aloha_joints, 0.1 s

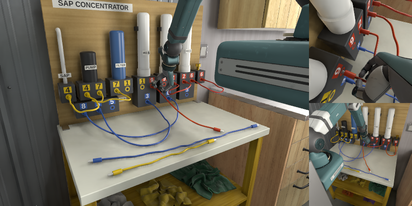R joints 4 61 87 10 105, 705 -21 145, 49 55 -68, -3 -77 -64, 0, tips 18 35 106, 18 58 108, 7 43 74. Torso joints 877. Camera -136 478 404, 82 -48 -32, -51 -86 1
[0.077, 1.057, 1.521, 0.179, 1.833, 0.00, 0.018, 0.035, 0.106, 0.018, 0.058, 0.108, 0.007, 0.043, 0.074, 0.877]

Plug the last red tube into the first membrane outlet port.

[0.077, 1.061, 1.513, 0.184, 1.833, 0.00, 0.017, 0.035, 0.106, 0.019, 0.053, 0.108, 0.007, 0.043, 0.074, 0.877]
